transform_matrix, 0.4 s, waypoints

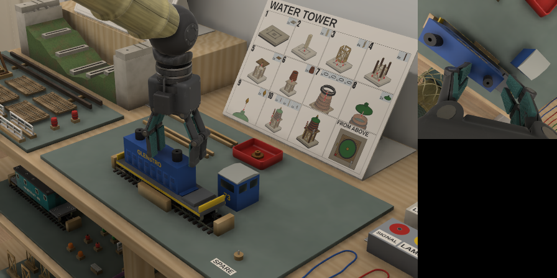R 707 80 122, 0 0 -100, 71 -71 0, 74. Camera 393 -1005 734, 29 84 -46, 94 -33 -1
matrix: 0.706 0.708 -0.001 0.707 0.708 -0.706 -0.002 0.080 -0.002 0.000 -1.000 0.122; gripper: 0.074

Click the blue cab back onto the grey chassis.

matrix: 0.467 0.884 -0.001 0.727 0.884 -0.467 -0.002 0.073 -0.003 0.000 -1.000 0.141
